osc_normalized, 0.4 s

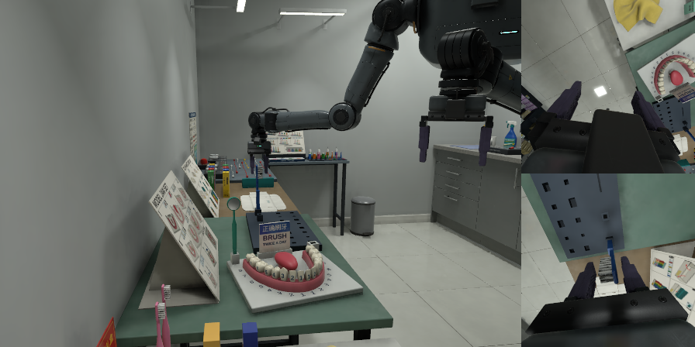R 25 -747 215, 0 0 -100, 59 -80 0, 47. L 462 -33 369, 0 0 -100, 0 -100 0, 94. Base. Camera 1256 -13 467, -85 -50 -18, -51 86 -1

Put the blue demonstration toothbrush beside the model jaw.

[-0.002, -0.005, -0.079, 0.007, -0.003, 0.013, 0.86, 0.000, 0.000, 0.000, 0.000, 0.000, 0.000, -1.00, 0.000, 0.000, 0.000]
